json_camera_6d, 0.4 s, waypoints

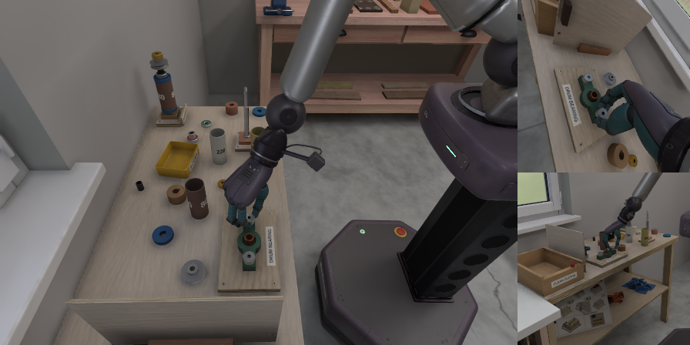R -19 100 633, 0 71 71, -71 50 -50, 15, tips 13 30 124, 23 59 125, 6 62 125, -10 41 58, -21 40 53. Base. Camera 572, 2 -71 -70
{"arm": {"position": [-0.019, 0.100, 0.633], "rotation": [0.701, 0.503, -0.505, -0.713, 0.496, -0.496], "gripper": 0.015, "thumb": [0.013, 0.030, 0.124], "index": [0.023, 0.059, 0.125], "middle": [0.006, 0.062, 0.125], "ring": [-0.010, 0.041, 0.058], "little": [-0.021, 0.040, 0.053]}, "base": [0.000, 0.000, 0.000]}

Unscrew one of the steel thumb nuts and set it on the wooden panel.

{"arm": {"position": [-0.021, 0.093, 0.632], "rotation": [0.938, 0.252, -0.236, -0.345, 0.653, -0.674], "gripper": 0.001, "thumb": [0.017, 0.054, 0.115], "index": [0.022, 0.051, 0.122], "middle": [0.006, 0.051, 0.120], "ring": [-0.010, 0.042, 0.057], "little": [-0.021, 0.041, 0.051]}, "base": [0.000, 0.000, 0.001]}
